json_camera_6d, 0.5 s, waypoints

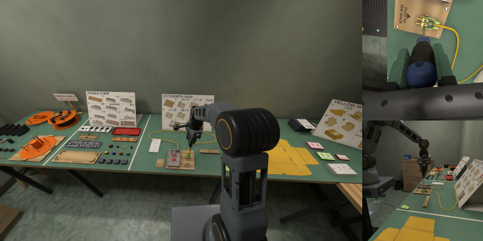R 56 111 706, -15 78 60, -34 -61 71, 31. Base. Camera 745, 0 -76 -66
{"arm": {"position": [0.056, 0.111, 0.706], "rotation": [-0.930, 0.099, -0.355, -0.338, -0.613, 0.714], "gripper": 0.031}, "base": [0.000, 0.000, 0.000]}

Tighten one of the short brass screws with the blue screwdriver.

{"arm": {"position": [0.055, 0.111, 0.707], "rotation": [-0.059, 0.523, -0.851, -0.998, -0.040, 0.045], "gripper": 0.022}, "base": [0.000, 0.000, 0.000]}
